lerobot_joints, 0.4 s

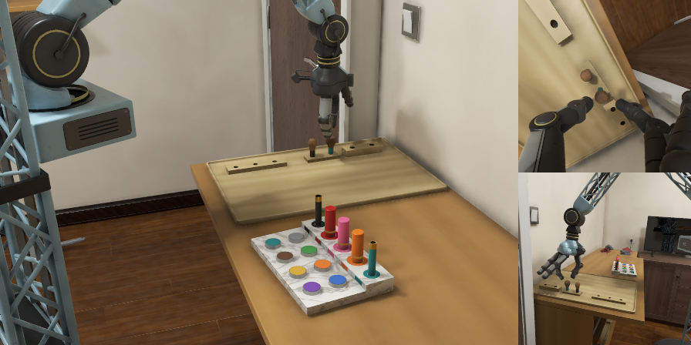R joints 3 49 -5 96 15 31 -51, 787 -63 102, 10 6 -99, 84 53 12, 38, tips 0 -32 176, 30 125 157, 0 29 178, -30 125 157. Torso joints 609. Camera -374 -1220 690, 56 72 -41, 78 -63 -4
{"j1.pos": 3.2, "j2.pos": 48.5, "j3.pos": -4.6, "j4.pos": 96.4, "j5.pos": 15.0, "j6.pos": 30.5, "j7.pos": -51.0, "grip.pos": 25, "thumb_x.pos": 0.0, "thumb_y.pos": -31.9, "thumb_z.pos": 175.8, "index_x.pos": 30.3, "index_y.pos": 124.8, "index_z.pos": 156.7, "middle_x.pos": 0.0, "middle_y.pos": 29.4, "middle_z.pos": 178.2, "ring_x.pos": -30.3, "ring_y.pos": 124.8, "ring_z.pos": 157.0, "t1.pos": 609.4}

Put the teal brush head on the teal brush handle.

{"j1.pos": 3.5, "j2.pos": 48.9, "j3.pos": -4.4, "j4.pos": 96.3, "j5.pos": 15.0, "j6.pos": 30.2, "j7.pos": -51.2, "grip.pos": 25, "thumb_x.pos": 0.0, "thumb_y.pos": -32.0, "thumb_z.pos": 175.7, "index_x.pos": 30.3, "index_y.pos": 125.7, "index_z.pos": 156.2, "middle_x.pos": 0.0, "middle_y.pos": 29.5, "middle_z.pos": 178.1, "ring_x.pos": -30.3, "ring_y.pos": 124.1, "ring_z.pos": 156.8, "t1.pos": 609.3}
